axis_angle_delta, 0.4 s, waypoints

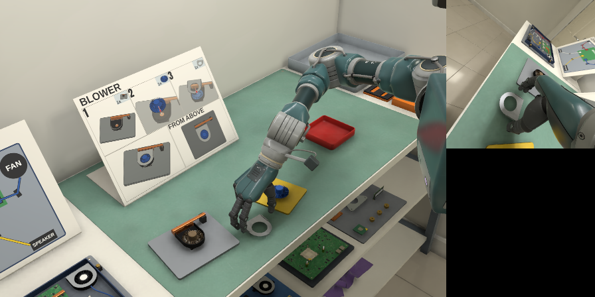R 448 -16 30, 1 1 -100, 68 73 1, 80, tips 15 -2 124, 24 91 126, 6 95 126, -10 41 60, -22 40 55. Base. Camera 352 823 832, 16 -80 -58, -99 -16 -5

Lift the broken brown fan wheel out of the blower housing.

position: 4.9 2.7 4.1; gripper: 5.6; thumb: 0.0 1.4 0.0; index: 0.0 -1.1 0.0; middle: 0.0 -1.3 0.0; ring: 0.0 -0.1 0.5; little: 0.1 -0.1 0.4
base: 0.0 0.0 0.0
